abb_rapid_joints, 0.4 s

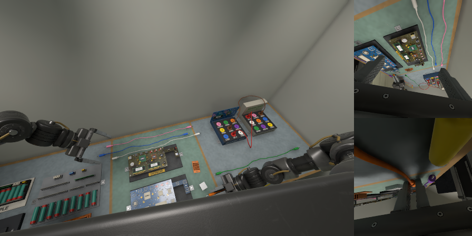R joints 41 58 -121 106 0 13 -164, 188 -209 15, -11 81 -57, -99 -13 0, 12. L joints 73 66 -93 114 -50 11 20, 420 290 204, 0 -57 -82, 90 -35 24, 110. Torso joints 878. Base. Head -9 53. Camera 124 -11 766, 60 -9 -80, -15 -99 0
T_ROB_R: MoveAbsJ [40.7,57.7,-120.9,106.1,-0.4,13.5,-164.1], vmax, fine, tool0;
T_ROB_R: g_MoveTo 11.7;
T_ROB_L: MoveAbsJ [72.9,66.3,-93.4,113.8,-50.3,11.1,20.1], vmax, fine, tool0;
T_ROB_L: g_MoveTo 110.0;
Set_torso [877.9];
Set_base [0.0,0.0,0.0];
Set_head [-8.5,52.8];

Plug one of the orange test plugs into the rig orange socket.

T_ROB_R: MoveAbsJ [48.6,64.0,-121.7,118.1,-5.4,7.9,-157.5], vmax, fine, tool0;
T_ROB_R: g_MoveTo 0.3;
T_ROB_L: MoveAbsJ [72.9,66.3,-93.4,113.8,-50.3,11.0,20.1], vmax, fine, tool0;
Set_base [0.1,0.0,0.0];
